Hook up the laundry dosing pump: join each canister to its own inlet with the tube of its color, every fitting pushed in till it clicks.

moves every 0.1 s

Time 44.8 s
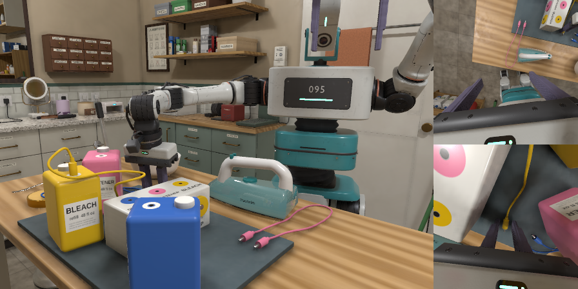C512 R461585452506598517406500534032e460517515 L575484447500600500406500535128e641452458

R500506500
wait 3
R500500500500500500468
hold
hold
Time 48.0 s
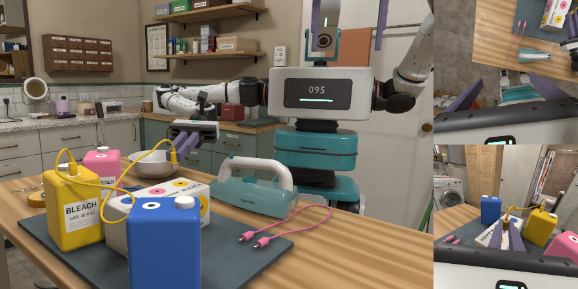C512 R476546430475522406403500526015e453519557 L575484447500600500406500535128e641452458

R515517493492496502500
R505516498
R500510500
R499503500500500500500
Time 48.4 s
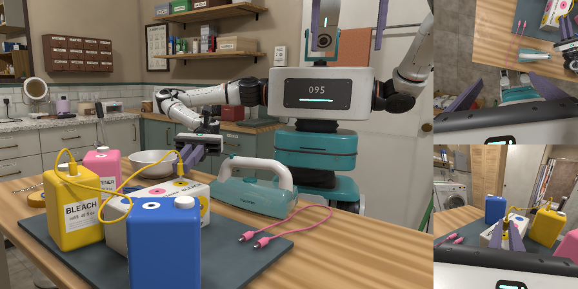C512 R478552429477518404403500524015e453523555 L575484447500600500406500535128e641452458

hold
hold
hold
hold
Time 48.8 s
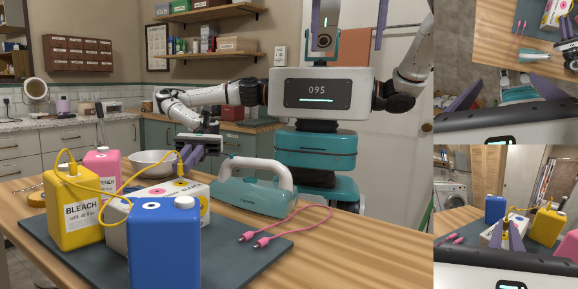C512 R478552429477518404403500523015e453523555 L575484447500600500406500535128e641452458

R499499501
hold
R500499500
hold
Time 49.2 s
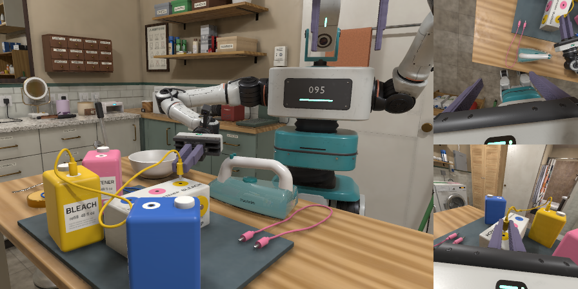C512 R478552429477518404403500523015e453523555 L575484447500600500406500535128e641452458

hold
hold
hold
hold
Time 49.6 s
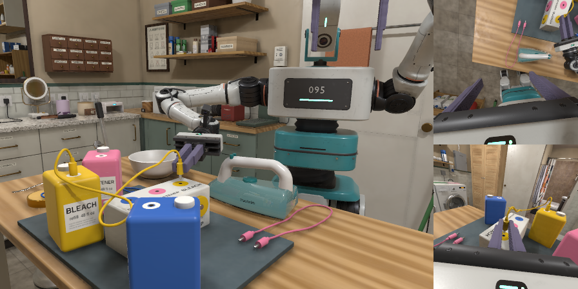C512 R478552429477518404403500524015e453523555 L575484447500600500406500535128e641452458

hold
R500503500499500500500
R500505501498500500500
R500506501
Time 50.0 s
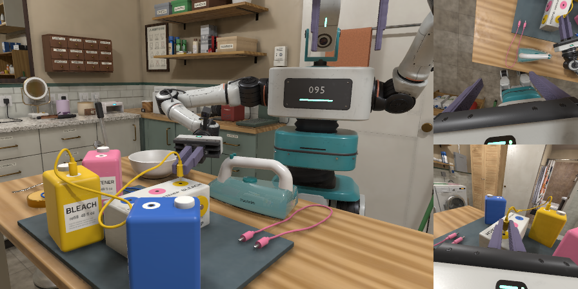C512 R478553429477516404403500524015e454523555 L575484447500600500406500535128e641452458

R500507500
R500508500
R500509500
R500511501
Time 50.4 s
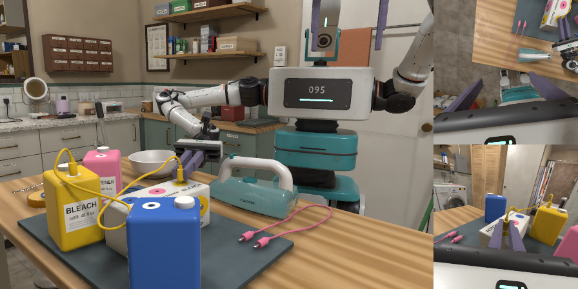C512 R478556429477515404403500523015e454525554 L576484447500600500406500535128e641452458

R500513500
R500513500
R500515500e499499497
hold
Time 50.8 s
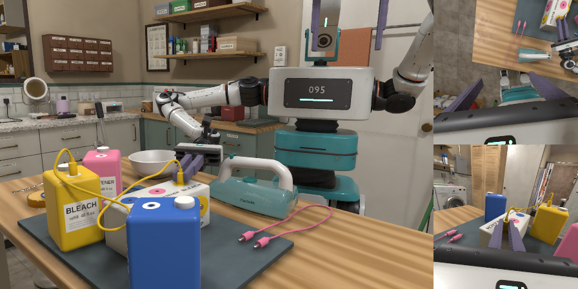C512 R478558429477513404403500524015e454525553 L576484447500600500406500535128e641452458

hold
hold
R500506501
R500500501
R500498501
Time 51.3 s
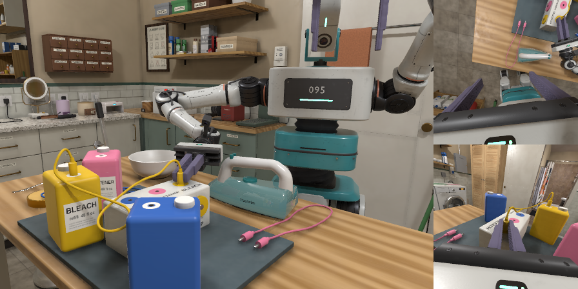C512 R478558429477515404403500524015e454525553 L576484447500600500406500535128e641452458

hold
hold
R500500500
hold
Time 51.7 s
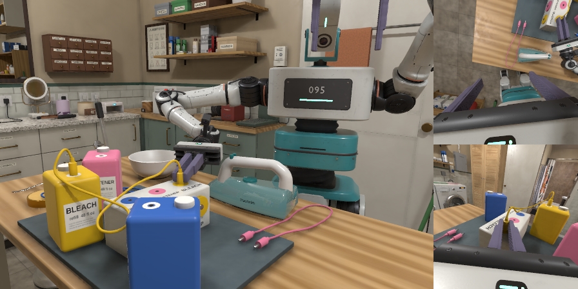C512 R478558429477516404403500523015e454524553 L575484447500600500406500535128e641452458

hold
hold
R500500501500500500517
hold
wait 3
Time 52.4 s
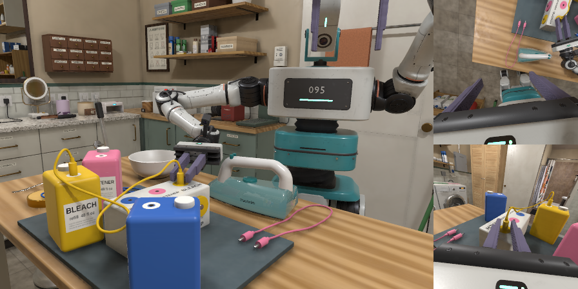C512 R478558429477516404403500523032e454524554 L575484447500600500406500535128e641452458

hold
hold
R502498506
R504496514
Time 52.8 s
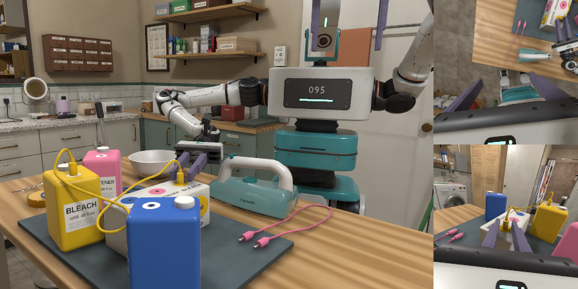C512 R479557431477516404403500523032e454524555 L575484447500600500406500535128e641452458

R505494521
R506493526
R504493525500500493500
R500493521501500484500
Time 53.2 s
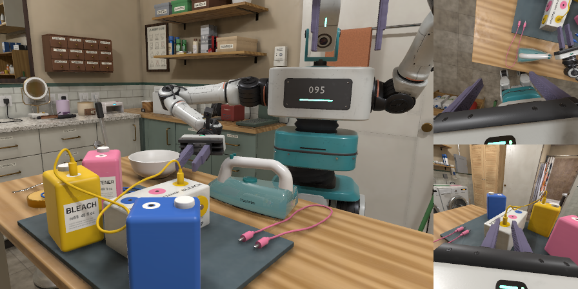C512 R480554442478518404403508524032e454520564 L575484447500600500406500535128e641452458

R493496509502501478500
R487500497503502474500
R484502493505504474500
R486501496506505476500
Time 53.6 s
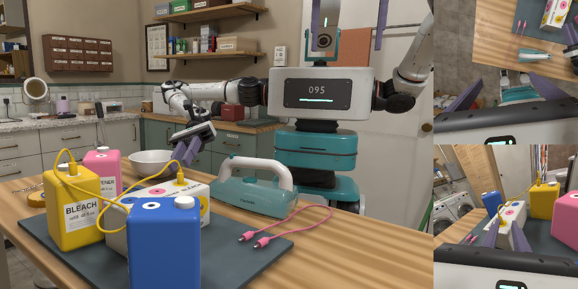C512 R475554442483532407414541529032e456515571 L575484447500600500406500535128e641452458

R488500500506506478500
R488500502506506479500
R488499504506507480500
R489498506507508480500
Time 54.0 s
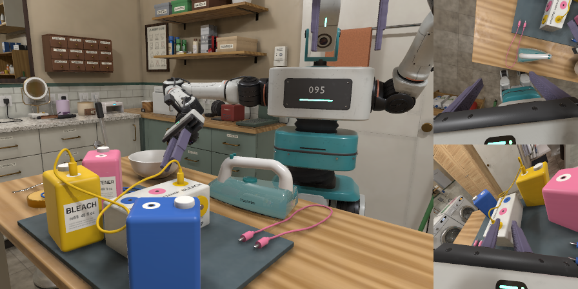C512 R470553443486545412434562542032e456513573 L575484447500600500406500535128e641452458

R490498509508509480500
R490498512509511480500
R490497514510512480500
R489497516511513479500
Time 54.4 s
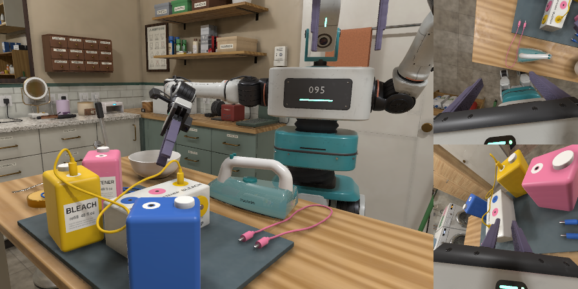C512 R465552448488561422463571560032e457512574 L575484447500600500406500535128e641452458

R490497519511515479500
R490497520511516479500
R489498521511517479500
R489498521510517480500
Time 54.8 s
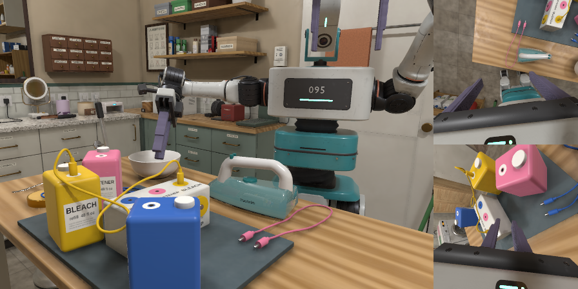C512 R460550457493576436503565576032e457511574 L575484447500600500406500535128e641452458

R490500522510517480500
R489501522510518480500
R489503521509519480500
R489506521508519479500
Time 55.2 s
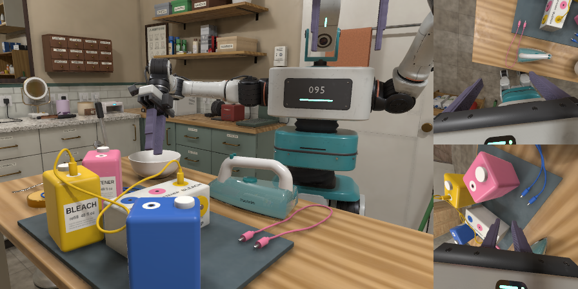C512 R455551466502585448542547578032e457511574 L575484447500600500406500535128e641452458

R489511520507518478500
R489514518507517478500
R488519516506516478500
R489525514505515478500
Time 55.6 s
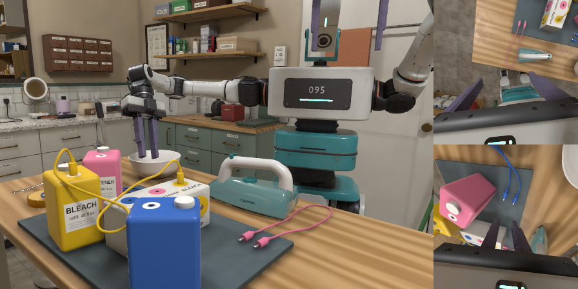C512 R450558474519587454572519566032e458511576 L575484447500600500406500535128e641452458

R491531511504513480500
R493534508503510484500
R496529504501506490500
R499521501500502496500
